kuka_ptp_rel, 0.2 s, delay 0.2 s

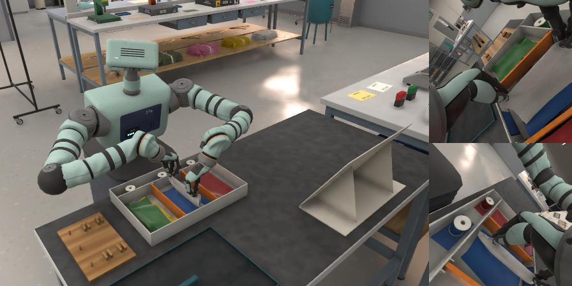R joints 82 60 -58 132 106 -66 19, 379 -31 88, 0 5 -100, 3 100 5, 0, tips 11 37 105, 18 44 106, 3 46 104. L joints 91 37 -59 87 120 -81 -3, 527 -37 87, 0 4 -100, 3 100 4, 0, tips 13 -36 105, 18 -45 105, 3 -42 105. Torso joints 146. Base. Camera 1327 -636 856, -66 57 -50, 66 76 0

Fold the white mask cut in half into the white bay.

R: PTP_REL {A1 -1.99, A2 1.19, A3 0.34, A4 0.65, A5 -0.87, A6 1.08, A7 -1.75}
L: PTP_REL {A1 -0.04, A2 -1.37, A3 -0.63, A4 -0.86, A5 -1.31, A6 0.49, A7 0.08}
L: GRIP(0.1)
